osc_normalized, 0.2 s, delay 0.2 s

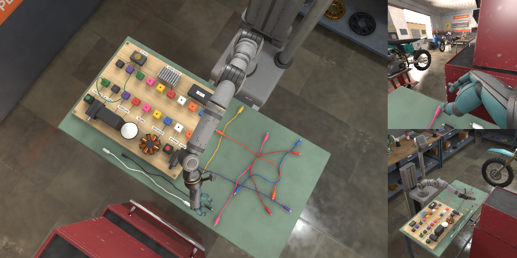R 698 200 138, -3 72 -70, 100 4 0, 17, tips 13 19 104, 13 59 105, 6 37 62. Base. Camera 685 124 1159, -20 -12 -97, -53 85 0

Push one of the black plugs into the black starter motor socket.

[0.000, -0.001, -0.042, 0.000, 0.000, 0.000, 0.59, 0.000, 0.000, 0.000, 0.000, 0.000, 0.000, 0.000, 0.000, 0.000, 0.000, 0.000, 0.000]
